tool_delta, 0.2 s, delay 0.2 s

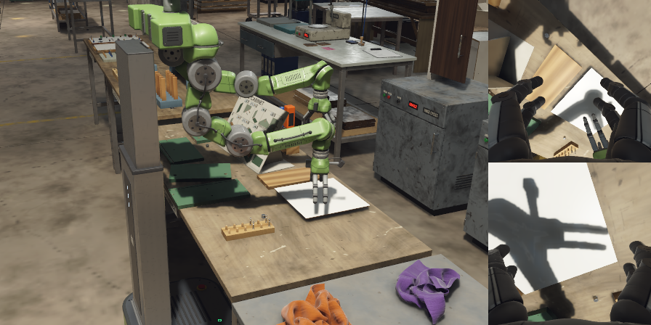R 282 915 1894, -1 100 2, -5 2 -100, 126, tips 18 -93 134, 18 93 134, -18 92 134, -18 -93 134. L 311 775 2191, 0 100 0, 86 0 -51, 88, tips 18 55 147, 18 -49 147, -18 -49 147, -18 49 147. Base. Camera 988, 0 39 92, 100 0 0

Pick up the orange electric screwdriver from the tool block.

R500500500t500499500i500500500m500500500r500501500 L559488494500500454476t500486500i500511500m500511500r500489500 B500500500
